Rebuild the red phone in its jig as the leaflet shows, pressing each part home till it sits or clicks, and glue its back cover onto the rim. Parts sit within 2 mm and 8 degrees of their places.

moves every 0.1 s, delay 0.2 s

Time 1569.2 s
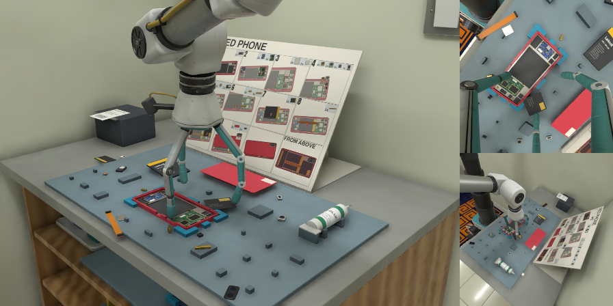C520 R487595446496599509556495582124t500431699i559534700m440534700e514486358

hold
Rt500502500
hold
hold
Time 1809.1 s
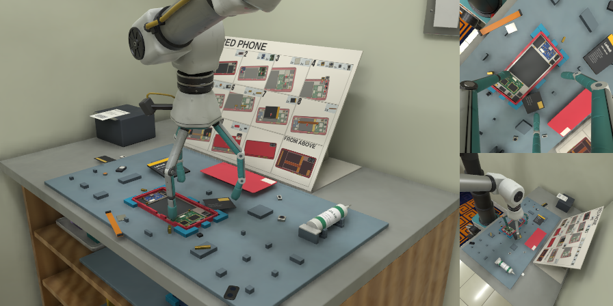C520 R487594446497599512551491586127t500427699i559534700m441535699e515485357

R498509500500500501500
R497510501500498501500t500501500
R496508501500496501500
R496506501500496500500
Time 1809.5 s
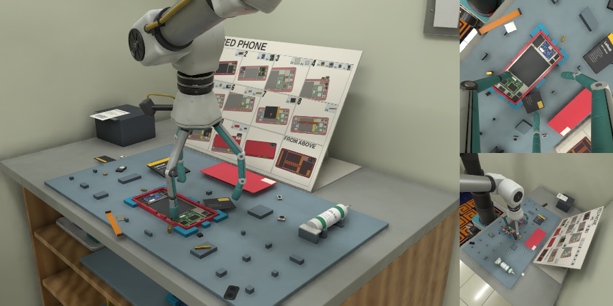C520 R488595446498599512551491586124t500431699i559534700m441535699e515485357

hold
Rt500500501
hold
hold
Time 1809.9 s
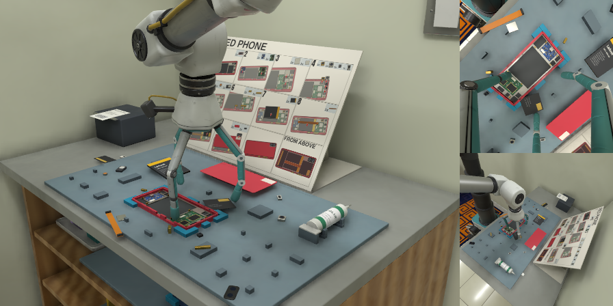C520 R487596447496599510548493588124t500432699i559534700m441535699e515485359

Rt500500501
hold
hold
hold
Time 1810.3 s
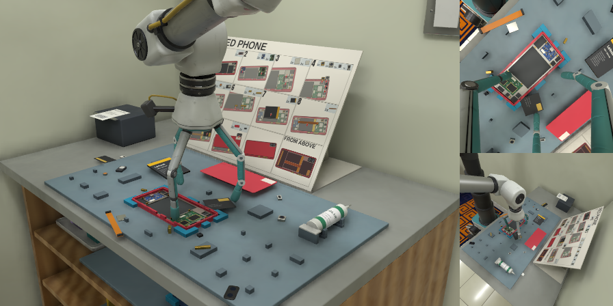C520 R487596447495599510547494588124t500432699i559534700m441535699e515485359

hold
hold
hold
hold
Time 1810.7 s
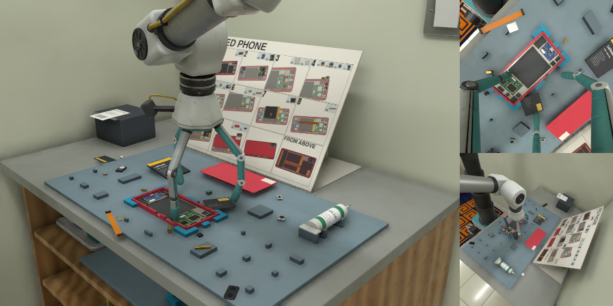C520 R487596447495599510547494588124t500432700i559534700m441535699e515485359

hold
hold
hold
Rm500499501
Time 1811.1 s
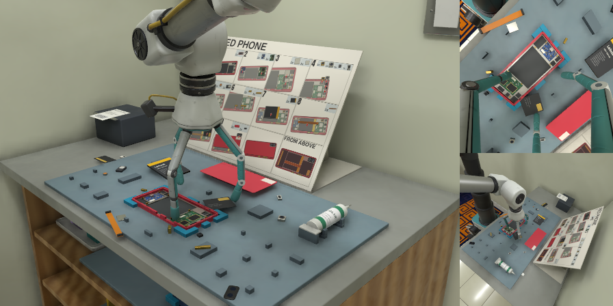C520 R487596447495599510547494588124t500432700i559534700m441535699e515485359

hold
R498500498502503498500m500499501
R499495497502505498500
R499494497t500499500m500499500
R499495498502503499500
hold
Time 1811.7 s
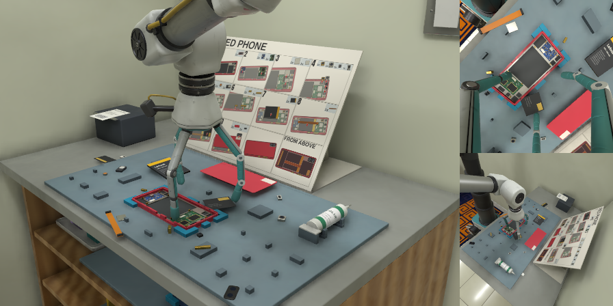C520 R487595446497599510549493587123t500432700i559534700m441534700e515485358

R499501500
R499505500t500501500
R498509500500499500500
R497510500500497501500
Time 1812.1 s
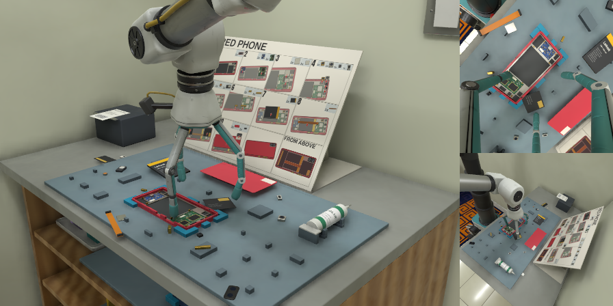C520 R488594446498599512551491585124t500431700i559534700m441534700e515485357

R496510501500495500500
hold
hold
hold
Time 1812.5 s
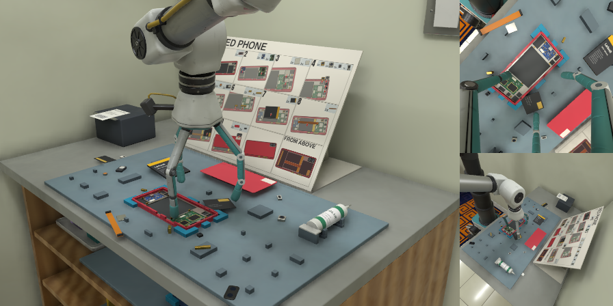C520 R487595446496599511549493587124t500431699i559534700m441534700e515485358

hold
hold
hold
hold
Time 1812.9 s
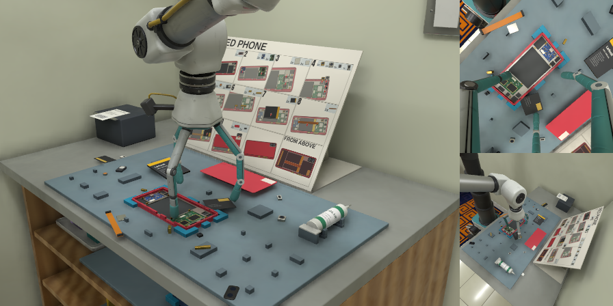C520 R487595447495599509547494588124t500431699i559534700m441534700e515485359

hold
Rt500501501
hold
hold
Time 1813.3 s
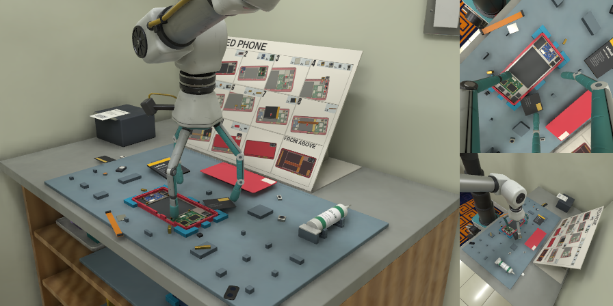C520 R487595447495599509547494588124t500431699i559534700m441534700e515485359

hold
hold
hold
hold
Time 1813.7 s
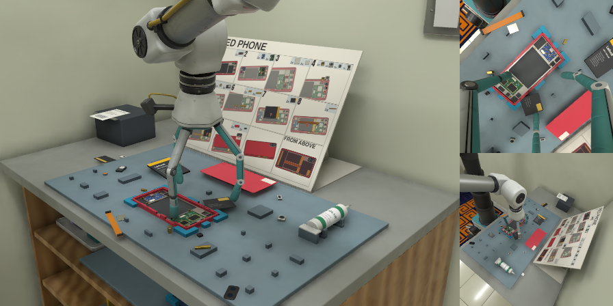C520 R487595447495599509547494588123t500432699i559534700m441534700e515485359

hold
Rt500501502
Rm500501500
hold
Rt500500501
R499503498503503498500
R500498497503505497500
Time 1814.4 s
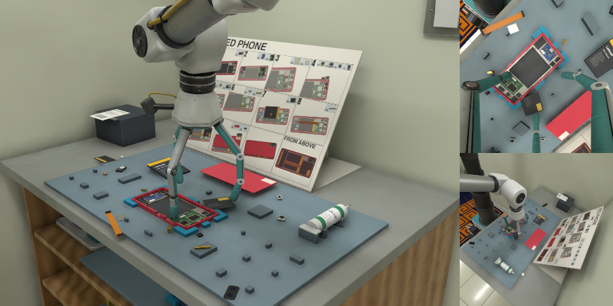C520 R487595447495599509547495588124t500432700i559534700m441534700e515485359

R500497497
R499498498503503498500
Rt500500499
R499501499
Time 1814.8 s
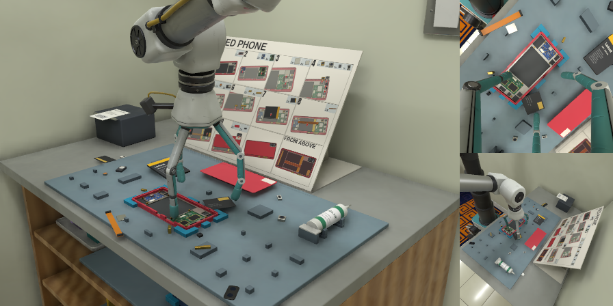C520 R487594446497599510551493586124t500432701i559534700m441535700e515485358

R499505500
R499509500500500500500
R497509501500497500500
R496510501500495500500
